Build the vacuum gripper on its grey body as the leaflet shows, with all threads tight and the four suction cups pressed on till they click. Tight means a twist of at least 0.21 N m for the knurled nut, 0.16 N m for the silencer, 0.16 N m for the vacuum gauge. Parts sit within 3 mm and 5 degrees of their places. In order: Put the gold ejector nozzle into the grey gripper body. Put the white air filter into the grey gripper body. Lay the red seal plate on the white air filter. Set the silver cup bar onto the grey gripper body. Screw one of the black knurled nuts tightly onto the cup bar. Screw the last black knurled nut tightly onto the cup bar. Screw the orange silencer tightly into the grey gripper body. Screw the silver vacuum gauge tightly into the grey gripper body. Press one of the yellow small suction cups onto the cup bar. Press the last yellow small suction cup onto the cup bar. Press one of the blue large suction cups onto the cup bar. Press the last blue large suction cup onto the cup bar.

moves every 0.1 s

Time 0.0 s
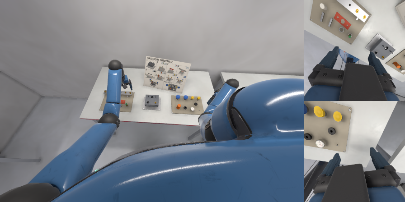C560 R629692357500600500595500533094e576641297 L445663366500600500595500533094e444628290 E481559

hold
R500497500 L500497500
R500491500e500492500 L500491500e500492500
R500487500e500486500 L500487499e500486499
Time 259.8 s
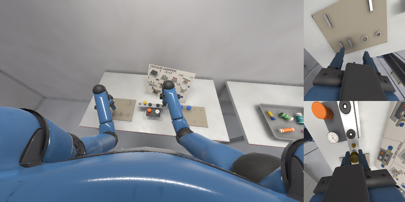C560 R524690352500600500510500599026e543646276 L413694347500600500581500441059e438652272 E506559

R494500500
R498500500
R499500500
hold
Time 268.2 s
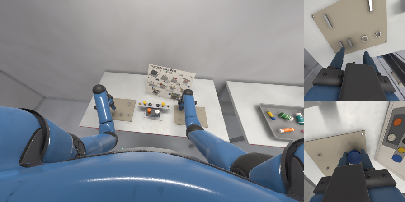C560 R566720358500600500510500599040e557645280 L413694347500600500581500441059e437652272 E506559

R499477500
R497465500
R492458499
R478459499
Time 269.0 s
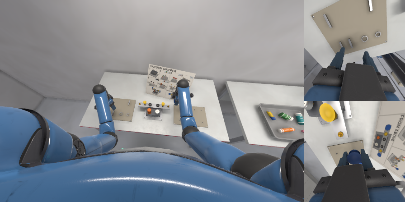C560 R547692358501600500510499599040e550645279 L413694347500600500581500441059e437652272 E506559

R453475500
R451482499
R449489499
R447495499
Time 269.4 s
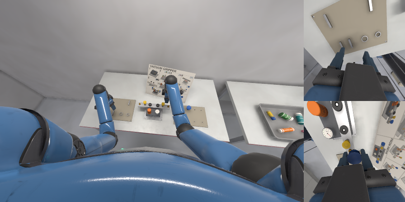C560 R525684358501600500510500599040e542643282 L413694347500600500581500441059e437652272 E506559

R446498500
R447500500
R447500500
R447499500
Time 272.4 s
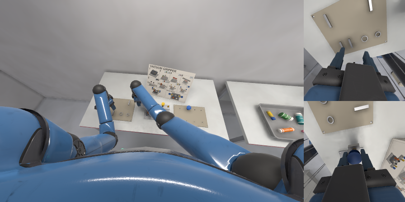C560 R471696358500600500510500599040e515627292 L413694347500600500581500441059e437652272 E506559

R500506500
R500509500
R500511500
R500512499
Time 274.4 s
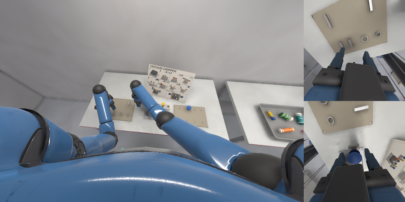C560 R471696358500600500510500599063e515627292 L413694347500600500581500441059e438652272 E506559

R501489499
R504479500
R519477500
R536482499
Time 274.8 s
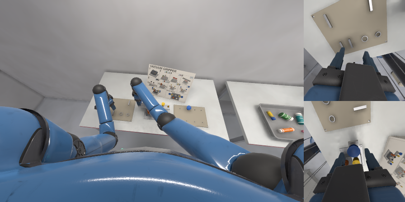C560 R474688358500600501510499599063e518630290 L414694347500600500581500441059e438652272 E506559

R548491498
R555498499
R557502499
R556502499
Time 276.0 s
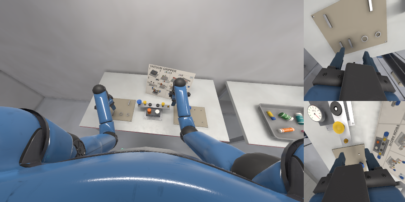C560 R545690357500600500510500599063e550646278 L413694347500600500581500441059e437652272 E506559

R550522499
R549523499
R550524499
R548523499
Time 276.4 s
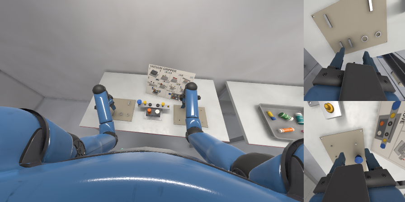C560 R567701356500600500510500599063e557646277 L413694347500600500581500441059e437652272 E506559

R543519500
R535515500
R523510500
R513506499
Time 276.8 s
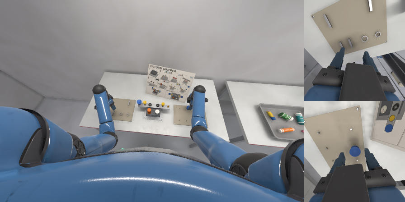C560 R582708356500600500510500599063e563645279 L413694347500600500581500441059e437652272 E506559

R506502500
R502501500
hold
hold
hold
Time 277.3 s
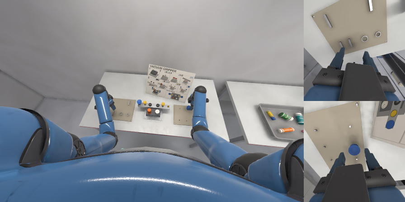C560 R584709356500600500510500599063e564645279 L413694347500600500581500441059e437652272 E506559

R501508499
R501516499
R500521500
R500522500
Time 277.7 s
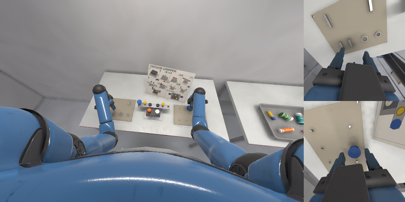C560 R584715356500600500510500599063e564644280 L413694347500600500581500441059e437652272 E506559

R500518500
R500511500
R500505500
hold
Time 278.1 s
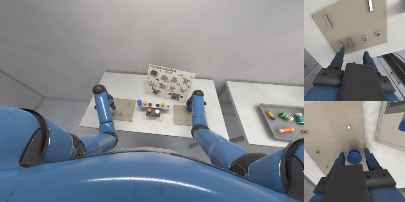C560 R584720356500600500510500599063e564644281 L413694347500600500581500441059e437652272 E506559

R500500499
hold
R500500500
hold
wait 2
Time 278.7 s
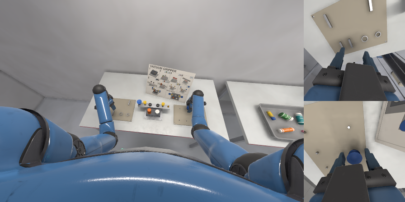C560 R584721356500600500510500599063e564644280 L413694347500600500581500441059e437652272 E506559

R500500500500500500460
R500500500500500500460
R500499500500500500460
R500499500500500500460
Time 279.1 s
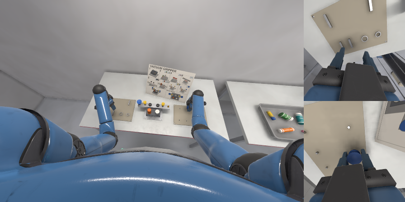C560 R584720356500600500510500599041e564644281 L413694347500600500581500441059e437652272 E506559

R500500500500500500460
hold
hold
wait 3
R500489499
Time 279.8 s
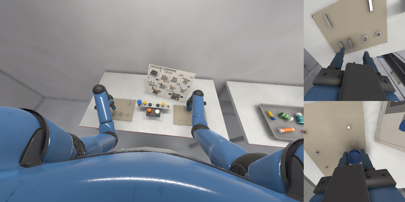C560 R584720356500600500510500599040e564644281 L413694347500600500581500441059e437652272 E506559

R499477499
R496466499
R491460499
R476464498
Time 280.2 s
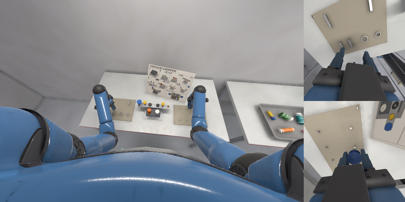C560 R581705356500600501510499599040e563645278 L413694347500600500581500441059e437652272 E506559

R461474496
R452480495
R450481495
R450482495
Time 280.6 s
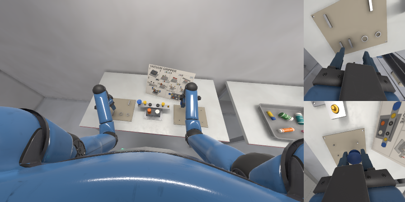C560 R561696354501600501510499599040e556647274 L413694347500600500581500441059e438652272 E506559

R451482496
R452482495
R453483495
R459490496
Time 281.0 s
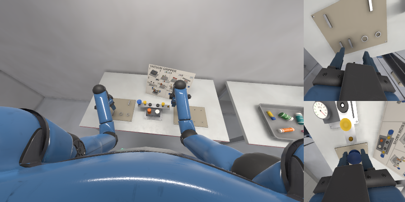C560 R540688352501600500510499599040e549648274 L413694347500600500581500441059e437652272 E506559

R467498497
R482505499
R495507500
R500505500
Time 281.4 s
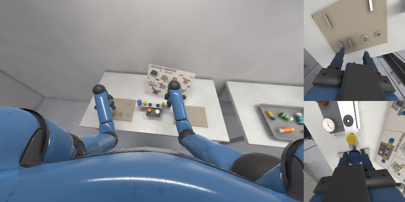C560 R534690351500600500510500599040e546647274 L413694347500600500581500441059e438652272 E506559

R501503500
hold
hold
hold
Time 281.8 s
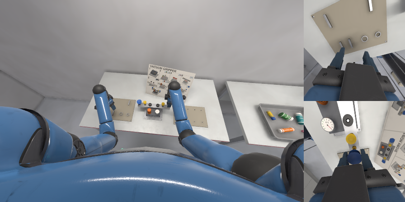C560 R533691351500600500510500599040e546648274 L413694347500600500581500441059e437652272 E506559

R500505499
R500509499
R501510500
R500508500
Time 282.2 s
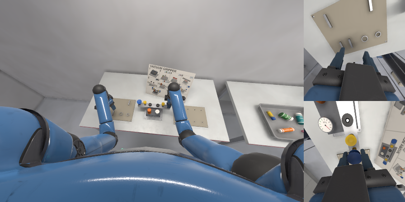C560 R534694351500600500510500599040e546648273 L413694347500600500581500441059e437652272 E506559

R500508499
R500507500
R500504500
hold
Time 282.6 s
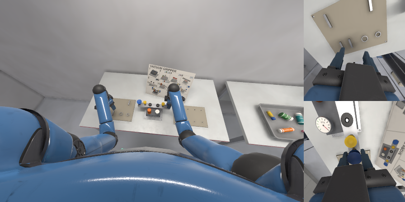C560 R534696352500600500510500599040e547648273 L413694347500600500581500441059e437652272 E506559

hold
R500504499
R500506499
R500509499
R500511499
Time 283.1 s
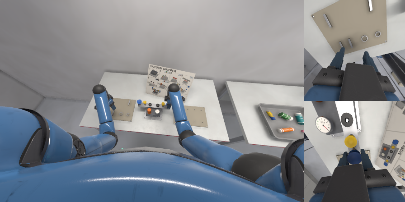C560 R534696352500600501510499599040e547648274 L413694347500600500581500441059e437652273 E506559

R500512500
hold
hold
hold
R499507499
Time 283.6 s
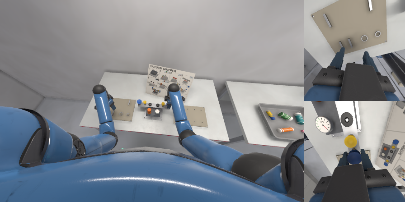C560 R534697353500600500510500599040e546648275 L413694347500600500581500441059e437652273 E506559

R499503499
R499500499
R499497499
hold
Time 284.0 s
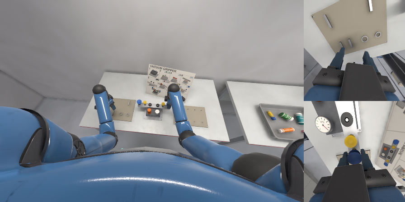C560 R534696351500600500510500599040e546648272 L413694346500600500581500441059e437652272 E506559

hold
R499497500500500500520
hold
hold
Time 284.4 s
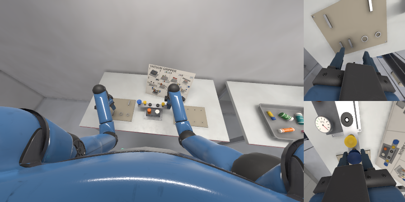C560 R534697351500600500510500599040e546648273 L413694347500600500581500441059e437652272 E506559

hold
hold
hold
R500498500
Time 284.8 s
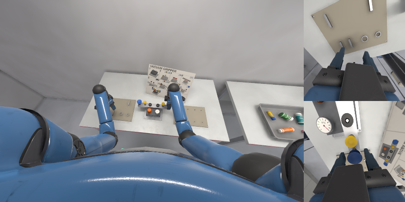C560 R534696351500600500510500599060e546648273 L413694347500600500581500441059e437652272 E506559

R500489500
R501480499500501500500
R507478493500506500500
R513481487500512500500
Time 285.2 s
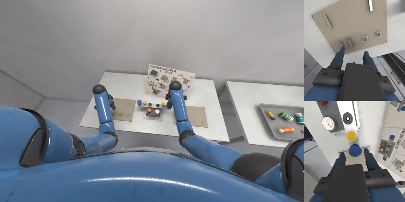C560 R536688349500600501517499599060e547648273 L413694347500600500581500441059e438652272 E506559

R517490484499515500500
R519497483499517500500
R520501483500518500500
R519502483500518500500
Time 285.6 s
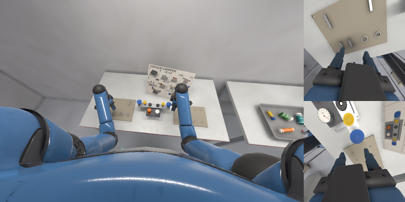C560 R544686342500600500542500591060e550651267 L413694347500600500581500441059e437652272 E506559

R519502483500518500500
R519503482500518500500
R519504482500518500500
R518505483500517500500
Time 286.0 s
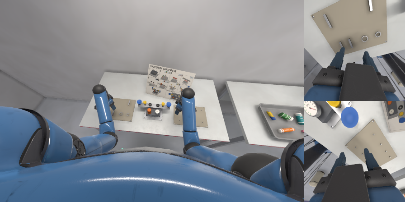C560 R552688334499600501565500576060e552653259 L413694347500600500581500441059e438652272 E506559

R516505485499515499500
R513504488499512499500
R509503493500508500500
R505502496500505500500
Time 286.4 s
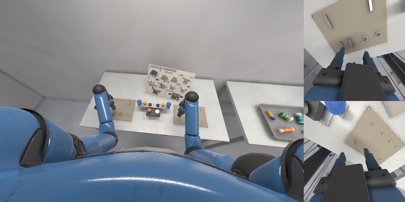C560 R557690330500600500576500565060e553654254 L413694347500600500581500441059e437652272 E506559

R502501498
R501500499
R500500499500500500500
hold
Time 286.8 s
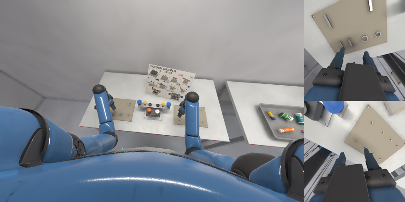C560 R557690329500600500577500564060e553654253 L413694347500600500581500441059e437652272 E506559

hold
hold
hold
hold
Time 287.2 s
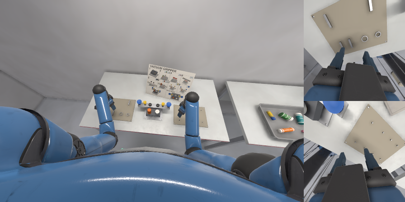C560 R557690329500600500577500564060e553654253 L413694347500600500581500441059e437652272 E506559

done
